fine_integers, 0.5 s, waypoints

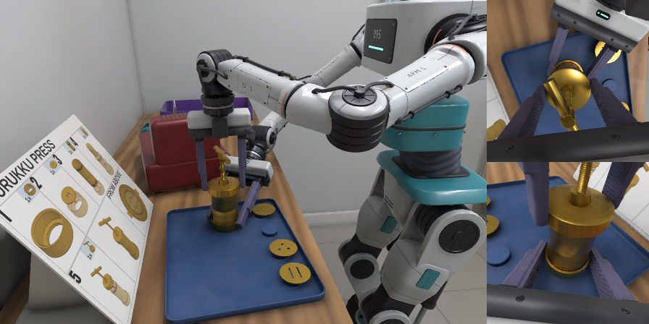R 534 203 23, 37 77 -52, 90 -43 0, 69. L 534 202 116, -1 -1 -100, -100 -9 1, 74. Base. Camera 477 911 461, 1 -92 -38, -100 0 -3
53363,20326,2343,-19985,-12546,-11166,6863,53385,20174,11631,23155,-21081,-15,7367,0,0,0

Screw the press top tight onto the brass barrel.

53302,20283,2610,-19982,-12626,-11103,5882,53310,20199,11665,16031,-26867,59,6767,-52,5,-1
